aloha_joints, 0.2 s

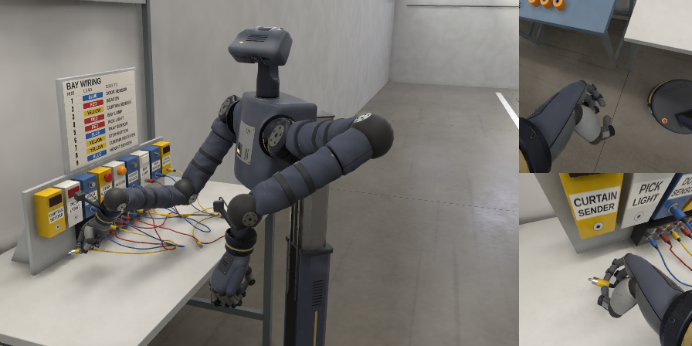R joints 30 7 -35 83 -9 -92 124, 621 -127 79, 44 30 -84, 17 -95 -26, 3, tips 17 34 106, 20 58 108, 7 45 63, -10 42 56, -22 42 51. L joints 28 109 -53 110 105 -56 16, 310 491 210, -50 -21 -84, -84 -12 53, 10, tips 17 -29 107, 17 -65 108, 7 -43 74, -10 -40 66, -21 -39 59. Torso joints 830. Base. Camera 653 1450 803, -36 -89 -29, -93 37 2
[0.491, 1.899, -0.923, 1.928, 1.824, -0.979, 0.273, 0.11, 0.017, -0.029, 0.107, 0.017, -0.065, 0.108, 0.007, -0.043, 0.074, -0.010, -0.040, 0.066, -0.021, -0.039, 0.059, 0.530, 0.131, -0.619, 1.457, -0.149, -1.601, 2.161, 0.03, 0.017, 0.034, 0.106, 0.020, 0.058, 0.108, 0.007, 0.045, 0.063, -0.010, 0.042, 0.056, -0.022, 0.042, 0.051, 0.830, 0.000, 0.000, 0.000]

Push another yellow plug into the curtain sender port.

[0.491, 1.899, -0.923, 1.927, 1.825, -0.979, 0.272, 0.11, 0.017, -0.028, 0.106, 0.017, -0.065, 0.108, 0.007, -0.044, 0.073, -0.010, -0.040, 0.066, -0.021, -0.040, 0.059, 0.530, 0.084, -0.527, 1.476, -0.147, -1.680, 2.266, 0.00, 0.019, 0.043, 0.101, 0.021, 0.049, 0.103, 0.007, 0.046, 0.062, -0.011, 0.042, 0.056, -0.021, 0.042, 0.051, 0.830, 0.000, 0.000, 0.000]
